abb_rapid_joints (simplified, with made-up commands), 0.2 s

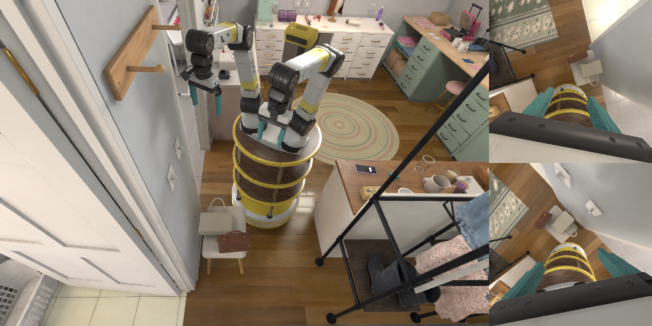R joints -12 7 -2 74 -9 102 9, 495 -155 1322, 0 0 -100, 0 -100 0, 110. L joints -14 4 -3 82 -8 92 12, 500 146 1293, 6 -3 -100, 4 -100 3, 70. Camera 1125 382 1935, -57 -31 -76, -52 86 4
T_ROB_R: MoveAbsJ [-12.4,6.5,-1.9,73.5,-9.0,101.5,8.8], v10, fine, tool0;
T_ROB_R: g_MoveTo 110.0;
T_ROB_L: MoveAbsJ [-13.6,3.8,-3.4,81.7,-7.8,92.5,12.0], v10, fine, tool0;
T_ROB_L: g_MoveTo 70.0;

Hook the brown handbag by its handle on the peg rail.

T_ROB_R: MoveAbsJ [-12.4,6.5,-1.9,73.6,-9.0,101.4,8.8], v10, fine, tool0;
T_ROB_L: MoveAbsJ [-12.8,0.2,-3.9,94.5,-4.6,76.6,16.4], v300, fine, tool0;
T_ROB_L: g_MoveTo 36.0;
